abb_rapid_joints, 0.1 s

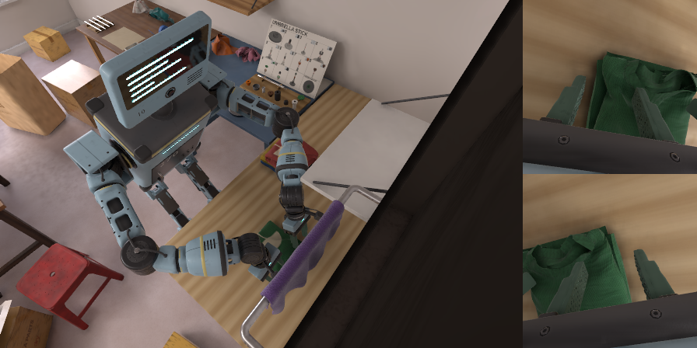R joints 110 23 -91 73 -106 62 -126, 669 -96 832, 34 19 -92, 2 -98 -20, 56. L joints 109 18 -90 72 -110 63 -119, 665 55 829, 35 -19 -92, 3 -98 21, 56. Torso joints 381. Base. Camera 853 -344 1854, -39 43 -81, 78 63 -4
T_ROB_R: MoveAbsJ [109.7,22.8,-90.6,73.0,-105.9,62.3,-125.9], vmax, fine, tool0;
T_ROB_R: g_MoveTo 55.6;
T_ROB_L: MoveAbsJ [108.8,17.7,-89.8,71.6,-109.7,63.5,-118.5], vmax, fine, tool0;
T_ROB_L: g_MoveTo 55.8;
Set_torso [381.4];
Set_base [0.0,0.0,0.0];

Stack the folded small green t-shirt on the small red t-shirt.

T_ROB_R: MoveAbsJ [109.5,22.9,-90.6,73.0,-105.9,62.2,-125.8], vmax, fine, tool0;
T_ROB_L: MoveAbsJ [108.6,17.5,-89.9,71.2,-109.8,63.3,-118.7], vmax, fine, tool0;
Set_base [0.1,-0.2,0.0];
